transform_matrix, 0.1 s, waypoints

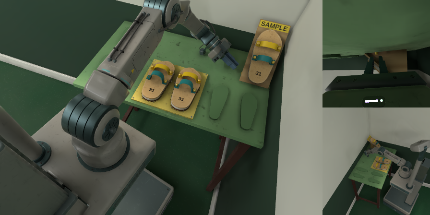R 698 -198 30, -4 -90 -43, 100 -4 0, 14. Base. Camera -94 -294 700, 50 29 -82, 55 -84 3
matrix: 0.017 0.999 -0.035 0.698 0.434 -0.039 -0.900 -0.198 -0.901 0.000 -0.434 0.030; gripper: 0.014
base: 0.000 0.000 0.000

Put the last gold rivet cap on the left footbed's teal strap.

matrix: 0.018 0.999 -0.034 0.696 0.415 -0.039 -0.909 -0.206 -0.910 0.002 -0.415 0.027
base: 0.000 0.000 0.001
